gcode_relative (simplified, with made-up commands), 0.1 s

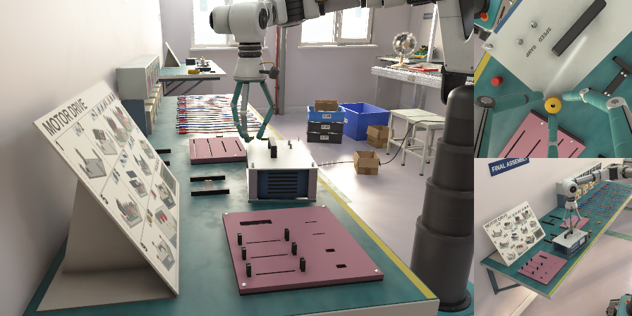R 571 -143 100, 0 0 -100, 100 -6 0, 35, tips 0 -24 200, 20 12 200, -21 11 199. Base. Camera 876 765 361, -27 -91 -32, -96 29 -1

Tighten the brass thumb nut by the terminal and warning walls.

G91 G1 X-0.1 Y-0.3 Z-0.1 A0.0 B0.0 C9.9 S34.1
